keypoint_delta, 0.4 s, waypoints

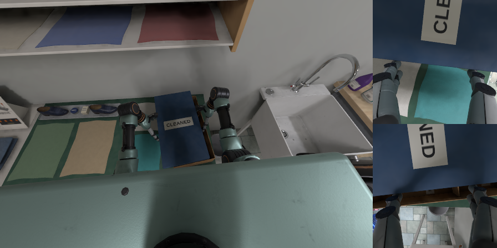R 93 694 384, -29 96 -6, -14 2 99, 126, tips 0 -75 146, 12 74 146, -12 74 147. L -189 695 322, 29 95 6, 28 -3 -96, 126, tips 0 75 145, 12 -74 147, -12 -74 147. Base. Head -6 63. Camera 835, 0 89 45, 100 0 0

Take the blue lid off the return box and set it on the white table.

R500500501499499498498501497t500500500i500501500m500500500 L502499500503501502498500500t500500500 B500506500
